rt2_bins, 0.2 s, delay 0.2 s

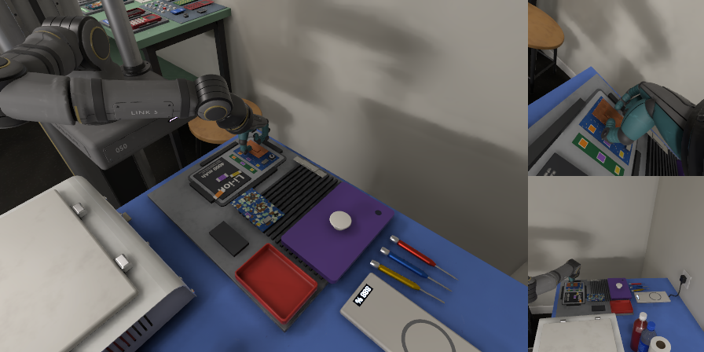R 403 170 20, 0 0 -100, 5 100 0, 12, tips 14 21 90, 15 54 91, 5 37 57. Base. Camera 807 -229 501, -48 51 -71, 75 67 -3

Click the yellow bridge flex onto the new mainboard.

0 129 126 137 128 128 118 226 128 130 127 128 126 128 128 128 128 128 128 128
